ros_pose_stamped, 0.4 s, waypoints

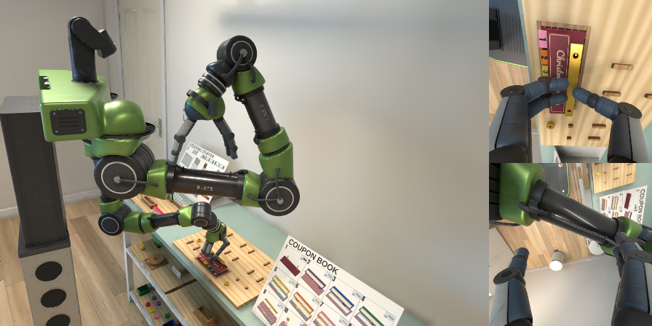R 233 -344 1450, 0 0 -100, 100 0 0, 126, tips 0 -75 146, 12 74 147, -12 74 147. L 456 9 857, 2 0 -100, 99 15 2, 5, tips 0 11 129, 12 -11 131, -12 -11 131. Base. Camera -66 -999 1707, 50 79 -35, 86 -51 6
right_pose: {position: {x: 0.2325, y: -0.3438, z: 1.4496}, orientation: {x: -0.707, y: -0.707, z: 0.001, w: 0.002}}
right_gripper: {position: 0.1261}
right_thumb: {thumb_x: 0.0000, thumb_y: -0.0748, thumb_z: 0.1456}
right_index: {index_x: 0.0115, index_y: 0.0736, index_z: 0.1467}
right_middle: {middle_x: -0.0115, middle_y: 0.0736, middle_z: 0.1467}
left_pose: {position: {x: 0.4560, y: 0.0085, z: 0.8571}, orientation: {x: 0.651, y: 0.759, z: 0.007, w: 0.004}}
left_gripper: {position: 0.0047}
left_thumb: {thumb_x: 0.0000, thumb_y: 0.0113, thumb_z: 0.1288}
left_index: {index_x: 0.0115, index_y: -0.0105, index_z: 0.1308}
left_middle: {middle_x: -0.0115, middle_y: -0.0105, middle_z: 0.1309}
base: {forward: 0.0000, left: 0.0000, turn_left: 0.000}

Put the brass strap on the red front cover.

right_pose: {position: {x: 0.2326, y: -0.3439, z: 1.4496}, orientation: {x: -0.707, y: -0.707, z: 0.002, w: 0.002}}
left_pose: {position: {x: 0.4562, y: 0.0095, z: 0.8516}, orientation: {x: 0.651, y: 0.759, z: 0.007, w: 0.004}}
left_gripper: {position: 0.0000}
left_thumb: {thumb_x: 0.0000, thumb_y: 0.0080, thumb_z: 0.1269}
left_index: {index_x: 0.0115, index_y: -0.0077, index_z: 0.1287}
left_middle: {middle_x: -0.0115, middle_y: -0.0074, middle_z: 0.1296}
base: {forward: 0.0000, left: -0.0001, turn_left: 0.000}
